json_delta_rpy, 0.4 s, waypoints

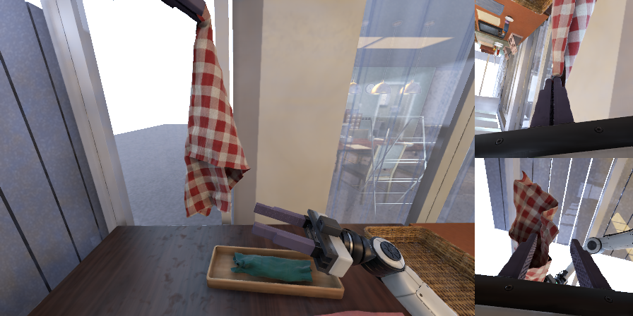R 460 -50 341, 16 96 25, -99 16 0, 59. L 505 71 742, 40 -83 -39, 79 53 -32, 2. Base. Head 0 17. Camera 164 0 574, 95 0 -30, 0 -100 0

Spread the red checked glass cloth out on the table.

{"right": {"position": {"x": 0.4, "y": 41.2, "z": 15.4}, "rotation": {"roll": 0.0, "pitch": 0.0, "yaw": -4.6}, "grip": 0.45}, "left": {"position": {"x": -0.1, "y": 0.3, "z": 0.1}, "grip": 0.04}, "base": {"forward": -0.1, "left": 0.0, "turn_left": 0.0}, "head": {"pan": 0.0, "tilt": 0.1}}
